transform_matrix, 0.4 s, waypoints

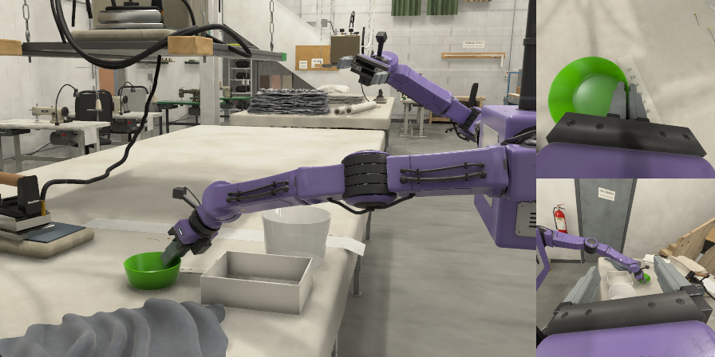R 427 -279 460, 29 96 -7, 90 -24 37, 94. L 806 106 40, 69 -16 -71, -37 -92 -15, 8. Camera 311 1182 461, 23 -95 -20, -97 -24 0
right matrix: -0.340 0.896 0.287 0.427 0.170 -0.241 0.956 -0.279 0.925 0.373 -0.070 0.460; gripper: 0.094
left matrix: 0.624 -0.372 0.687 0.806 -0.368 -0.916 -0.162 0.106 0.689 -0.152 -0.709 0.040; gripper: 0.008

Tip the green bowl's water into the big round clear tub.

right matrix: -0.340 0.896 0.286 0.427 0.169 -0.241 0.956 -0.279 0.925 0.373 -0.070 0.460
left matrix: 0.623 -0.372 0.689 0.805 -0.368 -0.916 -0.161 0.105 0.690 -0.154 -0.707 0.060; gripper: 0.000
